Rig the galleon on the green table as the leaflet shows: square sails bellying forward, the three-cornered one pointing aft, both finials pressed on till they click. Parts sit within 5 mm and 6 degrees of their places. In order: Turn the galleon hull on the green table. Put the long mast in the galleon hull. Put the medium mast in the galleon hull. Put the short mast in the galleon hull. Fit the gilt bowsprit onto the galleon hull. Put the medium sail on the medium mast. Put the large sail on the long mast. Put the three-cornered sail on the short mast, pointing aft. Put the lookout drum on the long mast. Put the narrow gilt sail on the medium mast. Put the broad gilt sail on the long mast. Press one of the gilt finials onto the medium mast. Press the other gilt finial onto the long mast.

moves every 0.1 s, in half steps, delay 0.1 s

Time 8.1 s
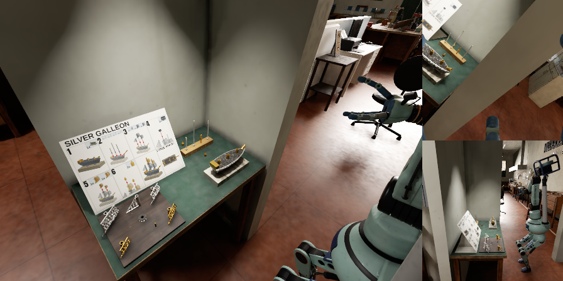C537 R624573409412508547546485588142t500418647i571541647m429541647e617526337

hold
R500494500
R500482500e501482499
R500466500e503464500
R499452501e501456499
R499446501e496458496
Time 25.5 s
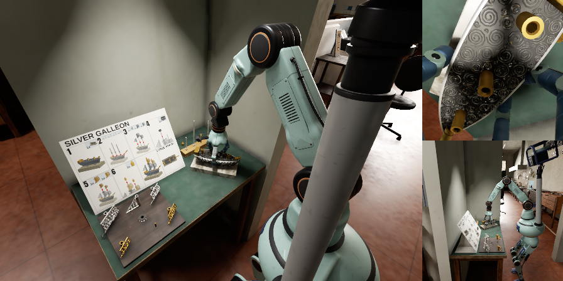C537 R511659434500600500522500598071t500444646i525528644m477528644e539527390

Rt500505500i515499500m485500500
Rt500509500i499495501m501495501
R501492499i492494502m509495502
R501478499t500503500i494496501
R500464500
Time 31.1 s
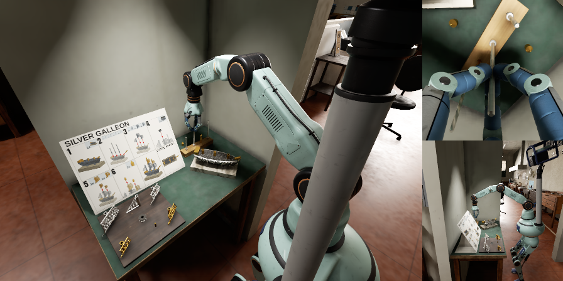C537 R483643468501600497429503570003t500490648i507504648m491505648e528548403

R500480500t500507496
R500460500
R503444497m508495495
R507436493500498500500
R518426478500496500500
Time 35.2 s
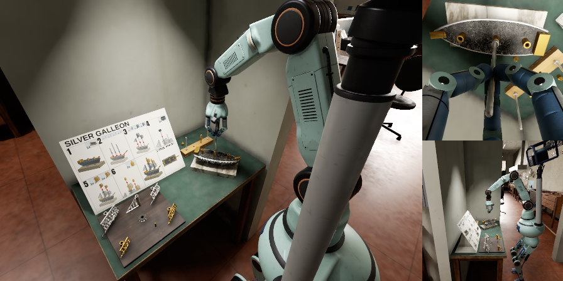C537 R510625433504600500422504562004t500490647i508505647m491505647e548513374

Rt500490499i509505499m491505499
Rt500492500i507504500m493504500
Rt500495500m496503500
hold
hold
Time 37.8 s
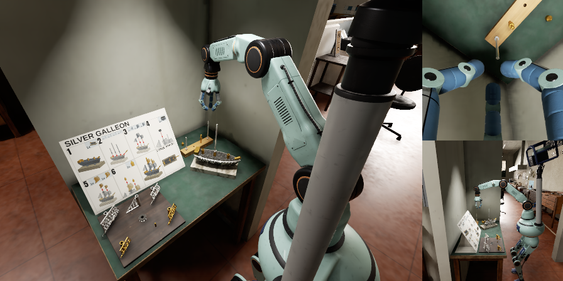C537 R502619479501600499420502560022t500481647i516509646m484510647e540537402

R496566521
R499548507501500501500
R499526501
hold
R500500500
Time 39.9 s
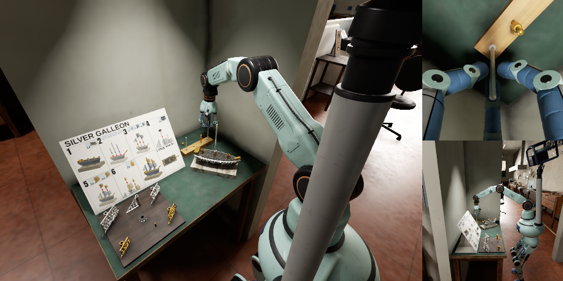C537 R501647483500600501419500559011t500487647i512507647m489506647e536551410

Rt500506500i495497500m506497500
Ri495497500m505497500
Rt500502498i496498497m504497497
Rt500505496i492495494m508495494
Rt500508494i488493491m512493491
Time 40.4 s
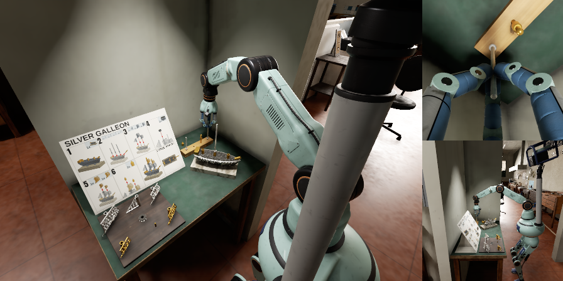C537 R501647483500600501419500559003t500491648i509505648m492504648e537551410

Ri489494493
R500496500m511494493
R500480500
R500460500
R501442496
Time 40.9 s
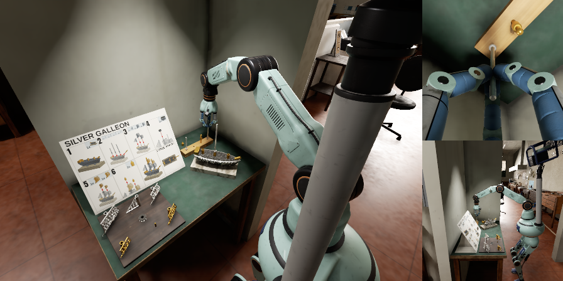C537 R501646483500600501419500559001t500491646i508504646m493504647e537551410

R507430487
R516422468500498500500
R525420450500496500500
R532428434500494500500
R536438424
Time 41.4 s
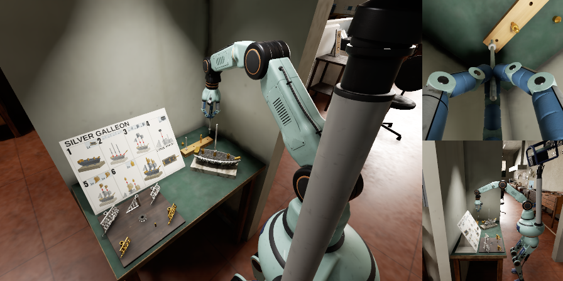C537 R504627477500600501418499558001t500491646i508504646m493504647e541537402

R540448417497496500500
R542456411497494500500
R544466407499494499500
R545474405499494499500
R545486405
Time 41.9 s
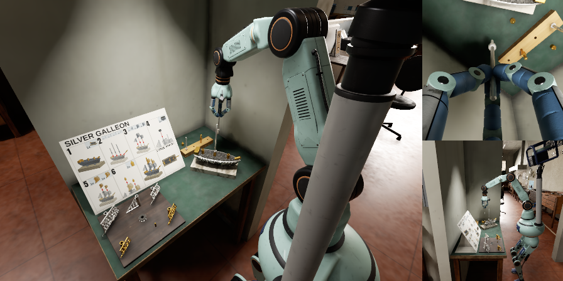C537 R514614454499600502416498554001t500491646i508504646m493504647e550516381

R544500407496496499500
R538520418497494497500
R530534435
R517542464499498499500
R507540487
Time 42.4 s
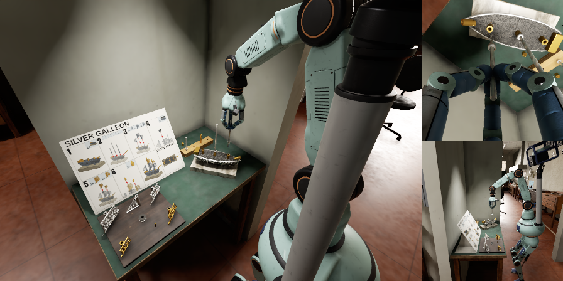C537 R524616431500600501413499550001t500491646i508504646m493504647e558507364

R503526497
hold
hold
hold
R497504503
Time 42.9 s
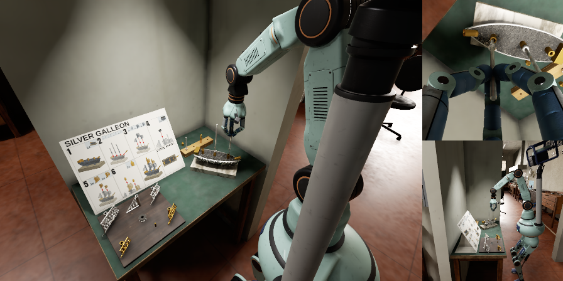C537 R525621429500600500413500550001t500491646i508504646m493504647e557508366

R494510503
R494510503
R499508501
R500510500
R500510500
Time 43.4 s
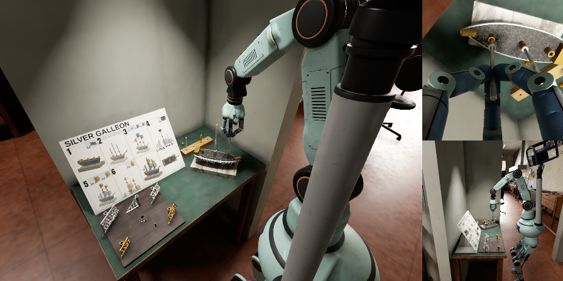C537 R525623429500600500413500550001t500491646i508504646m493504647e556508367

R500506500
hold
hold
R503508500500500503500
R503516500
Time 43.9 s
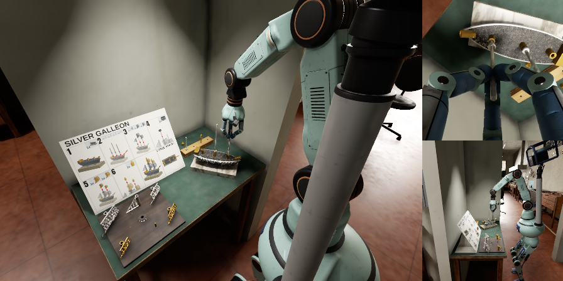C537 R525625429500600500413500550001t500491646i508504646m493504647e556509368

R503520500500500503500
R503516500502500504500
R500510500
R500502500
R500500500
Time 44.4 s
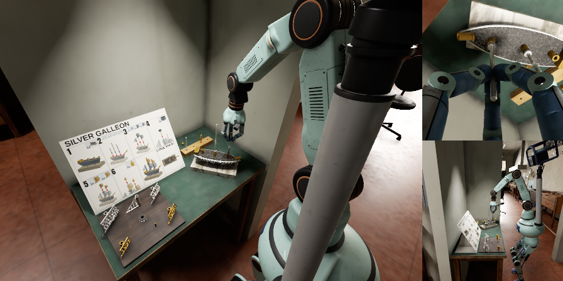C537 R525629429497600501413497550001t500491646i508504646m493504647e555509370

hold
Rt500506497i493495496m508495495
Rt500502499i497498498m503498498
Rt500499500i501501500m499501500
Rt500497500i503502500m497502500
Rt500495500i504503500m496502500
Rt500490500i508505500m491506500
Rt500492500i506504500m492505500
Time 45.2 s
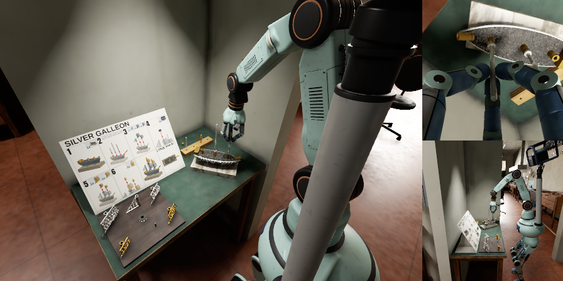C537 R525629429497600501413497550009t500487646i511506646m490506647e555509370

Rt500495500m495503500
hold
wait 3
R500494500
R500474500
R500454500
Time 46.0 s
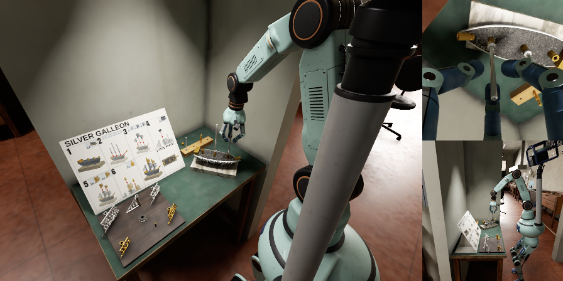C537 R525629429497600501413497550022t500481646i516510646m484509647e555509369

R501440499
R497434500
R486432506
R471434517499498499500
R444452530
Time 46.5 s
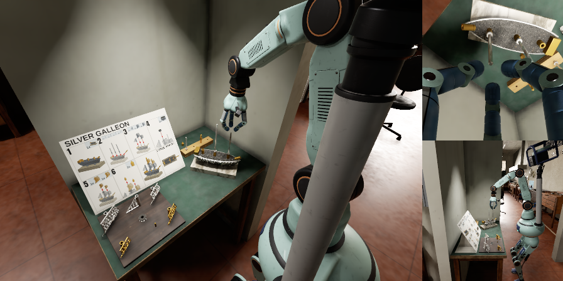C537 R524613430497600501413497550022t500481646i516510646m484509647e559506362

R421474541
R408500548
R408518548499498499500
R408532548
R411542545
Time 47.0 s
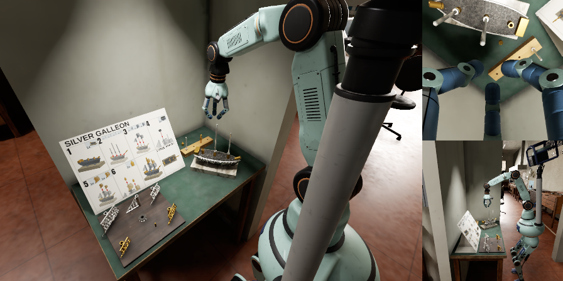C537 R504607441499600500413499549022t500481646i516510646m484509647e549512373

R415554544501500501500
R419562542
R425570539501498501500
R433578536
R447586527
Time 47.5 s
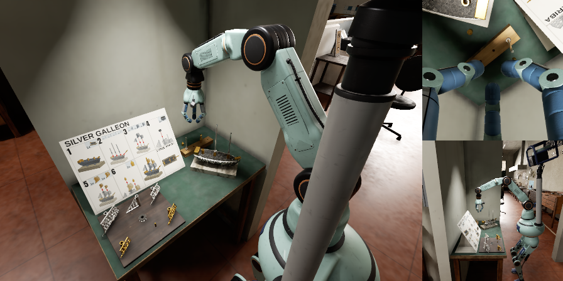C537 R480624454500600500412500548022t500481646i516510646m484509647e530533392

R462588520501500501500
R478574512
R492552506
R500528500
R503510500500500500500
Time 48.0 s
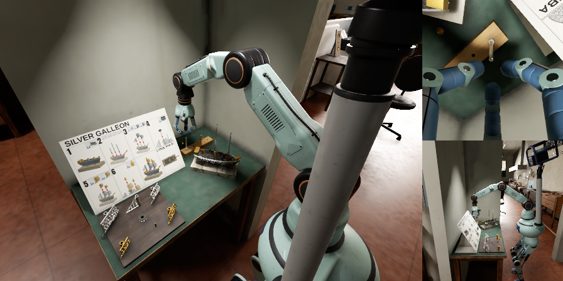C537 R473642458499600500412500548022t500481646i516510646m484509647e525544397

hold
R500500500
R500502500t500503500i497498500m502499500
R499516499501500499500t500503499i496498498m504498498
R500530497503500497500t500503500i498498500m502499500
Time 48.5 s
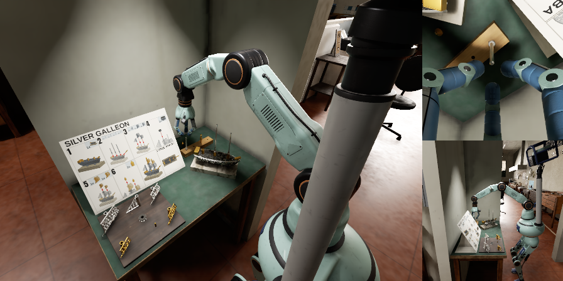C537 R473644458500600500412500548019t500483646i515509646m485509646e524545398

R500538497t500502500i497498499m504498499
R500538500t500501501i500500501m500500501
R501534501t500502499i497498499m503498499
R501526501t500500501i501501501m499501501
R500512500
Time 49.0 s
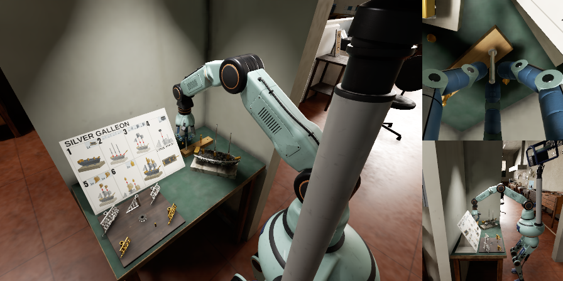C537 R473653458501600501412500548013t500485646i512507646m488507646e522548399

Rt500499501
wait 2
Rt500506500i496497500m504497500
hold
Rt500506500i496497500m505497500
Rt500506500i495497500m505497500
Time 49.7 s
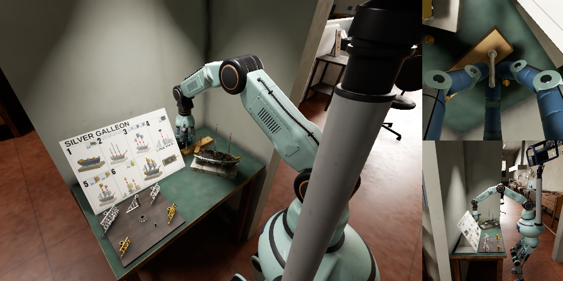C537 R473654458501600501412500548009t500488647i511506647m489507647e522549399

Rt500506500i495498500m505497500
Rt500501500i497499500m501499500
Rt500503497i495497496m506497496
R500502500t500507495i491494494m510494493
Rt500510494i489493492m513493491
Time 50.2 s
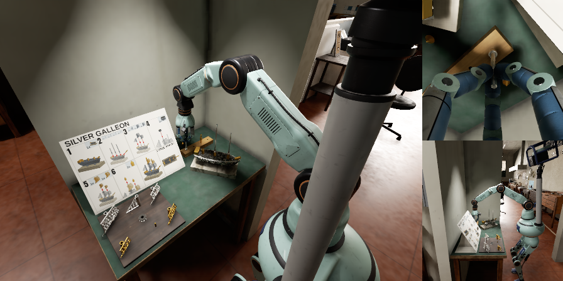C537 R473654458501600501412500548003t500492648i509505648m491505648e522549399

Rt500509495i489494493m511494493
R500490500
R500470500
R501452499
R504440496500502500500
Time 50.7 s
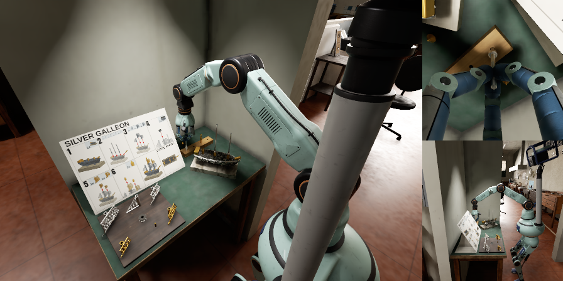C537 R473651458501600501412500548001t500493646i508504646m492504646e523547399

R512432487500504500500
R525422477500506500500
R538420465499508501500
R549426453497510500500
R558442447499512499500
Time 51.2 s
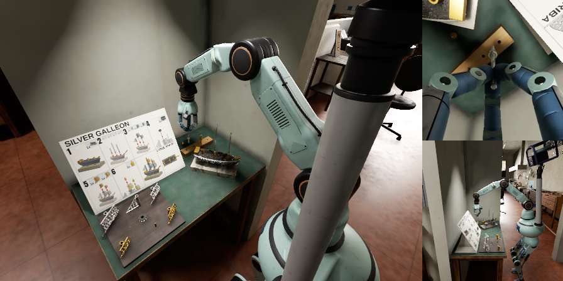C537 R478632453500600501414499551001t500493646i508504646m492504646e530533391

R562456443499512499500
R559474446497510500500
R551498454497508500500
R534518469499506499500
R515532487
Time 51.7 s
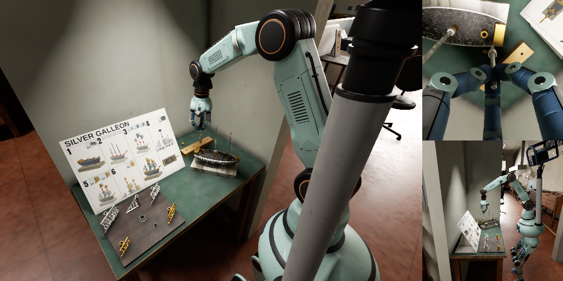C537 R493623438499600501420499559001t500493646i508504646m492504646e541518378

R504528496
R501514499
hold
R500500500
hold
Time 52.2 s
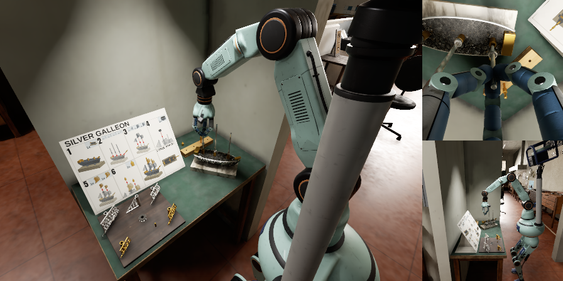C537 R495628436500600500420500560001t500493646i508504646m492504646e541518379

R500504500
R500508500
R500510500
R500510500
R500508500
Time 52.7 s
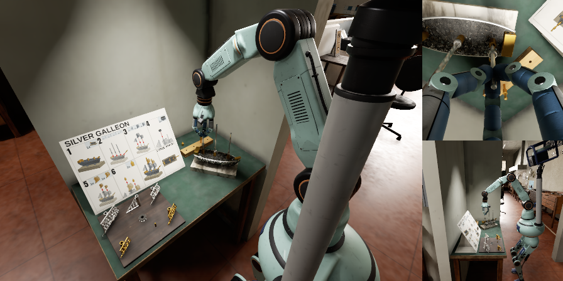C537 R495629436500600500420500560001t500493646i508504646m492504646e541519379

R500510500
R500508500
hold
hold
R500508500501500501500
